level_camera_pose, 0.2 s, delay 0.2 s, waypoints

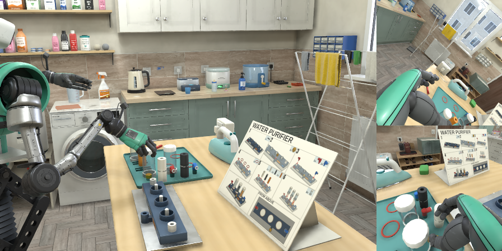R -174 445 1336, 26 84 48, 88 0 -47, 37, tips 15 21 124, 23 73 125, 6 73 125, -10 40 66, -21 39 59. L -530 205 1693, 79 27 -55, -55 -8 -83, 96, tips 15 12 123, 21 -106 124, 4 -106 125, -13 -107 122, -28 -104 102. Base. Camera 570, 0 24 97, 100 2 0
R457611584526584548588500453037t500500500i500500500m500500500r500500500l500500500 L368551673579527445445492417096t500500500i500500500m500500500r500500500l500500500 B500500500

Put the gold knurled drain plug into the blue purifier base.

R457631584526584548588500453037t500501500i500499500m500499500 L367551673579527446445492417096
